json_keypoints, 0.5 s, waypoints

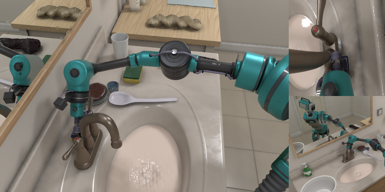R 561 -497 893, 39 41 -83, 78 -63 5, 40. Camera 686 26 1522, -42 -59 -69, -81 58 0
{"arm": {"points": [514.8, -545.7, 992.3, 537.9, -478.0, 891.3, 584.5, -515.7, 894.6]}}

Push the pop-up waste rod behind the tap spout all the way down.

{"arm": {"points": [515.5, -546.2, 984.0, 538.7, -478.6, 883.1, 585.2, -516.3, 886.3]}}
